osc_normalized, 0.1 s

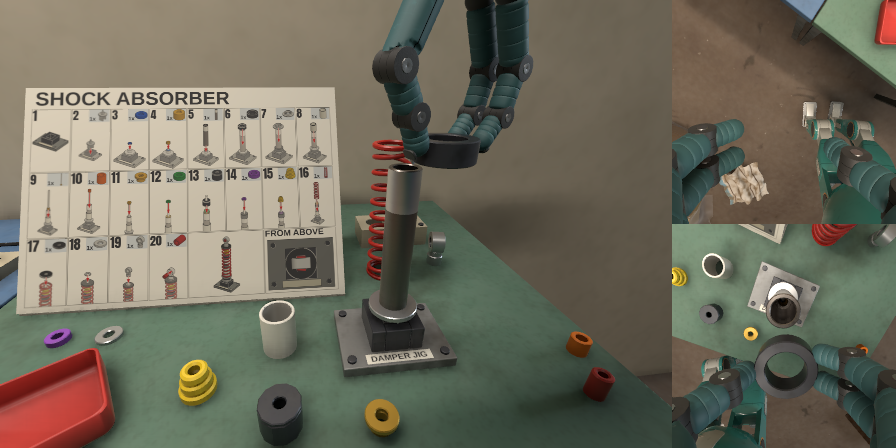R 319 -267 239, 0 -1 -100, -11 -99 1, 40, tips 0 -29 145, 12 29 147, -12 29 146. L 318 301 311, 0 0 -100, 0 -100 0, 60, tips 0 39 145, 12 -38 146, -12 -38 146. Base. Head -38 25. Camera 180 -57 274, 72 -56 -42, -61 -79 0

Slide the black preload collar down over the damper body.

[0.014, -0.001, -0.006, 0.000, 0.000, 0.000, 0.59, 0.000, 0.000, 0.000, 0.000, 0.000, 0.000, 0.000, 0.000, 0.000, 0.000, 0.000, 0.000, 0.000, 0.000, 0.000, 0.05, 0.000, 0.000, 0.000, 0.000, 0.000, 0.000, 0.000, 0.000, 0.000, 0.000, 0.000, 0.000, 0.000, 0.000]
